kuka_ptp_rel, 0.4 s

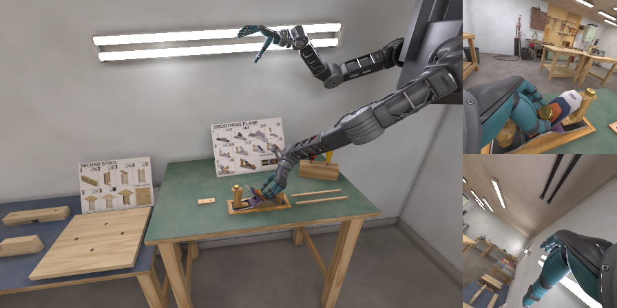R joints 67 -2 -43 78 1 -45 37, 720 127 651, 75 34 -57, 52 24 82, 96, tips 15 -12 123, 21 106 124, 4 106 125, -13 107 122. L joints 57 22 -103 58 -157 88 9, 608 323 73, 63 29 -72, 36 -93 -7, 32, tips 17 -21 124, 24 -68 126, 6 -67 125, -10 -43 56. Torso joints 599. Base. Camera 500 1078 680, 28 -83 -47, -95 -29 -5

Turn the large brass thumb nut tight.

R: PTP_REL {A1 -0.19, A2 0.02, A3 -0.03, A4 0.14, A5 -0.13, A6 -0.01, A7 0.08}
L: PTP_REL {A1 -2.84, A2 4.61, A3 18.81, A4 0.85, A5 15.03, A6 -6.39, A7 21.52}
L: GRIP(30.3)
L: SET_thumb({thumb_x -0.1, thumb_y -3.0, thumb_z 0.0})
L: SET_index({index_x -0.7, index_y -1.0, index_z -0.8})
SET_torso({t1 1.0})
